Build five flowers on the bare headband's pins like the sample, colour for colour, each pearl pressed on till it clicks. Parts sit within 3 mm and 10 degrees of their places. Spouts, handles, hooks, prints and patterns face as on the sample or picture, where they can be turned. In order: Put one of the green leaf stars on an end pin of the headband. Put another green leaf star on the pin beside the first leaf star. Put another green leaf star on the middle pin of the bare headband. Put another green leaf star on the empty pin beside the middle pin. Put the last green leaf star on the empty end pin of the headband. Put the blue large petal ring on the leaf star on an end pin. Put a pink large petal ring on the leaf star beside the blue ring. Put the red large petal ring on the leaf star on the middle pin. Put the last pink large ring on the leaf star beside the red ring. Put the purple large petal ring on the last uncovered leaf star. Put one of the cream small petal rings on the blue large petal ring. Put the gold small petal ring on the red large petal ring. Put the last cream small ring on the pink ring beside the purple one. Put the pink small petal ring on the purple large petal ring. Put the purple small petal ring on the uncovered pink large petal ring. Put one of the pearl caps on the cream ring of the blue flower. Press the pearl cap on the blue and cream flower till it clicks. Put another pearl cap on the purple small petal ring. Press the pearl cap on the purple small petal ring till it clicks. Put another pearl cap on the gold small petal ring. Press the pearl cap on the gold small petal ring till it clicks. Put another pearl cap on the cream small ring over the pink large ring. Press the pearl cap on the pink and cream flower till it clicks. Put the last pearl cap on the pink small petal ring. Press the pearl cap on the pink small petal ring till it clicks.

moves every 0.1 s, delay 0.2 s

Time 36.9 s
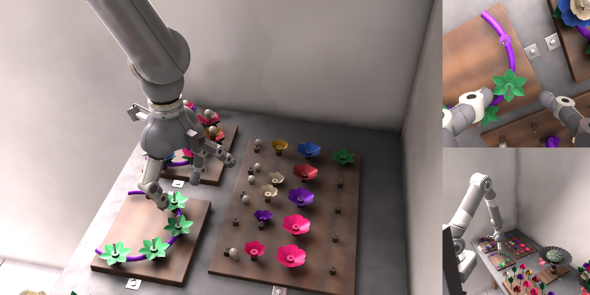C537 R483672443507600499567496574062t500456676i530613666m500541678r470617663e429521418

R551502521500482499500i500503497r500504497
R551503522501482498500i500505496
R550503522501482497500e527528497
R550502521500482497500i500503497
R551502520500483497500
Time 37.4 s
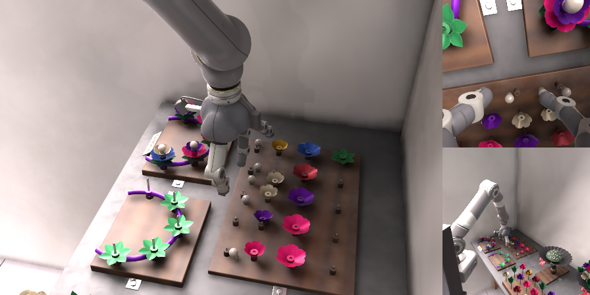C537 R510672454509600502540495591063t500456676i530623659m500542678r470625657e442532417

R551503522500482497500
R550503522500482497500
R550503521500482496500
R550502521500482496500
R549502521500483496500
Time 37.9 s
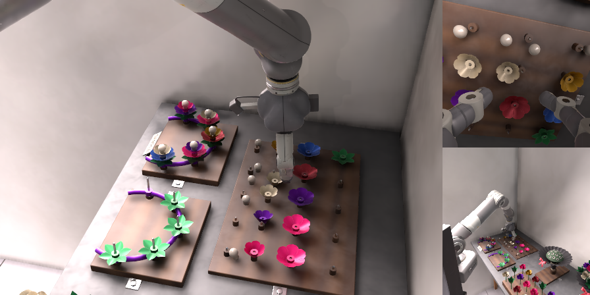C537 R538673466511599505507495600063t500456676i530625657m500542678r470625657e456550419

R544503519500485496500
R538504516499488497500
R533506514499490497500
R526512511500492497500
R518515507500495498500
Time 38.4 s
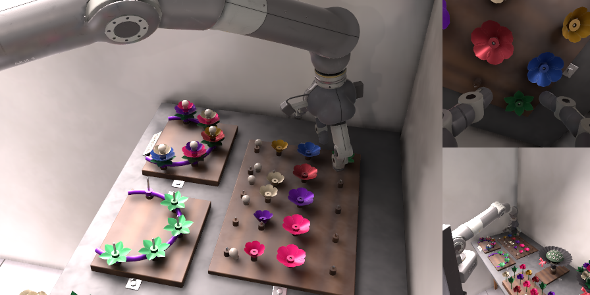C537 R561675476514599507478496598063t500456676i530625657m500542678r470625657e466574430

R509509503
R503503501
hold
hold
R500503500t500505500m500495500
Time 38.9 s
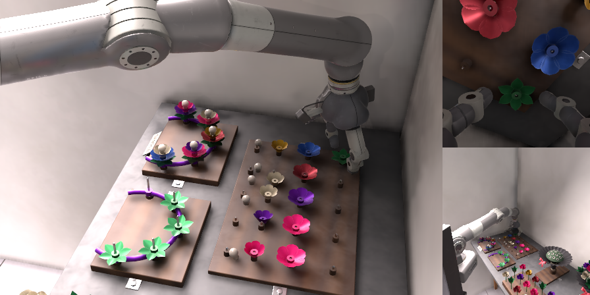C537 R568680478515599508472497596063t500456676i530625657m500542678r470625657e468588437

R500505501t500512500m500488500
Rt500512500m500488500
R500501500t500502499m500498499
Rt500505498i500497503m500493498r500498502
Rt500501500i500501500m500499500r500500499
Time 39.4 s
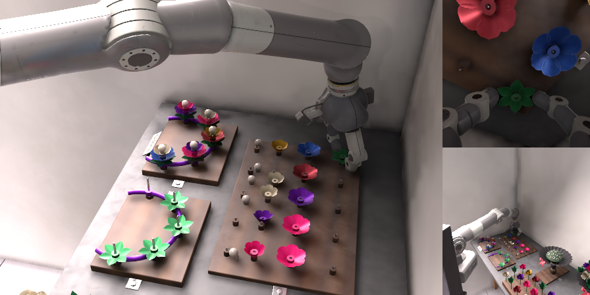C537 R568681478515598508472497596043t500465676i530625657m500532678r470625657e468589437

Rt500504500i500498502m500494500r500499501
R500499500t500506499i500495504m500491498r500496504
R500493500i500491508r500493506
R498485500t500506499i500492506r500491507
R488480497501504500500i500492506m500492498r500492506
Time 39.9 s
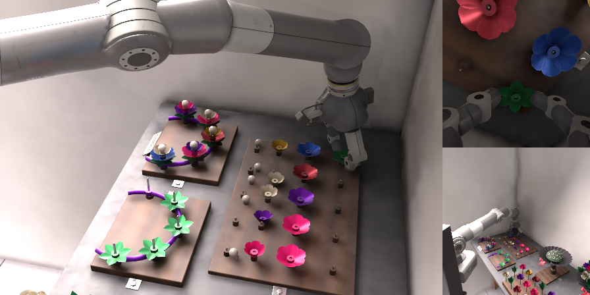C537 R568681478515598508472497596038t500467675i530620661m500529678r470620661e468589437

R476480493501508501500i500492506r500493505
R466485490501515503500i500492505r500493504e489452477
R460492489501522504500i500493504r500494504e487456481
R458496489501525504500r500495503e485459487
R457497489500526504500i500494503r500494503e484463492
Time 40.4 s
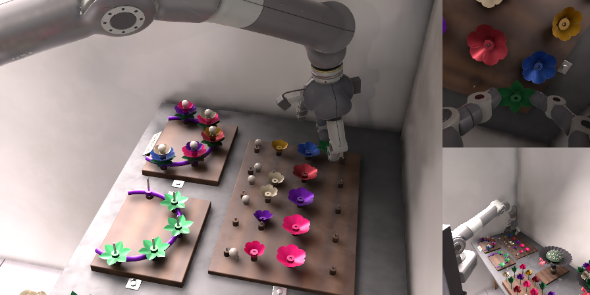C537 R556672475515599507489495599038t500468676i530607670m500529677r470608670e465570429

R458497489500526504500i500493504r500496502
R459497489500526504500i500493503r500496502
R459497489500526503500i500495502r500496502
R458497490500526503500
R458497489500526503500i500498501r500497501
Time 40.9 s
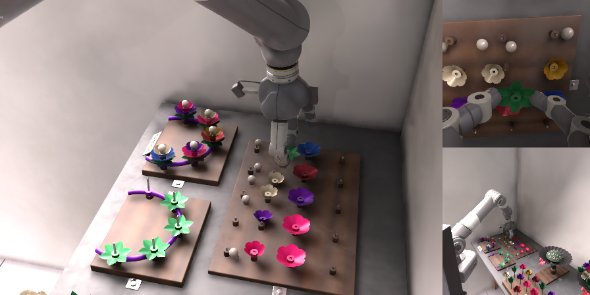C537 R533670469512599501538494592038t500468676i530598675m500529677r470601674e456550425

R459497489499526503500
R459497489499526502500i500498501r500497501
R459497490499526502500
R459496489499526502500
R459496489499526501500
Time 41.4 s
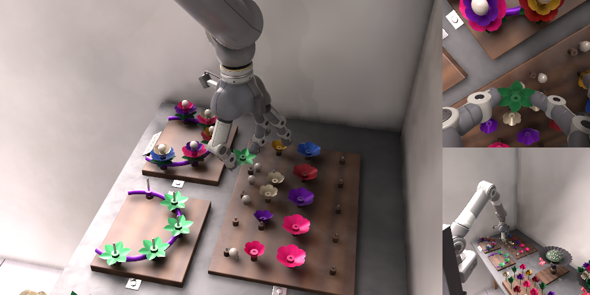C537 R510669463508600496578496562038t500468676i530595676m500529677r470596676e444534428

R459497489498526501500
R459497489498526501500
R459497490498526500500e478485505
R459497490498526500500
R459497489497525500500
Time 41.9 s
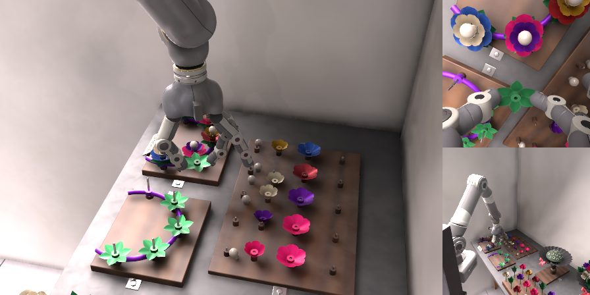C537 R485667457504599491599497512038t500468676i530595676m500529677r470595676e428521432

R460498489497523500500
R467502491498516500500
R477506494499509500500
R488506497
R496502499
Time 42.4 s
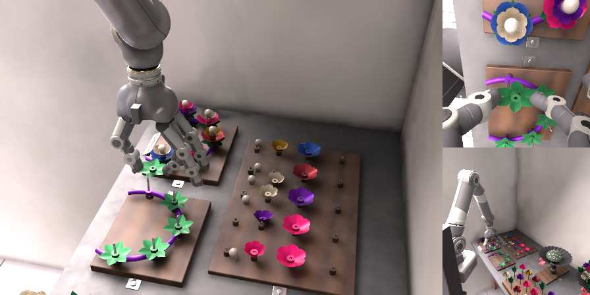C537 R467667452501599487597496478038t500468676i530595676m500529677r470595676e419516435

hold
hold
R501503500
R501506500
R501507500
